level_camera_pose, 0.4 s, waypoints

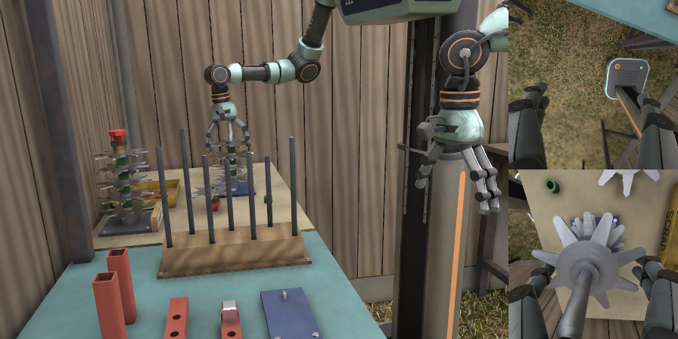R -100 258 1323, 9 100 2, -99 10 -8, 115, tips 0 -66 146, 12 66 146, -12 66 146. L 337 234 667, 0 100 0, -36 0 93, 126, tips 0 75 145, 12 -74 147, -12 -74 147. Base. Camera 422, -1 25 97, 100 5 0
R475564581509600502401510492115t500500500i500500500m500500500 L584558417500600500464500593126t500500500i500500500m500500500 B500500500

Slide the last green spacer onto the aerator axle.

R475555581510600502401510492113t500501500i500499500m500499500
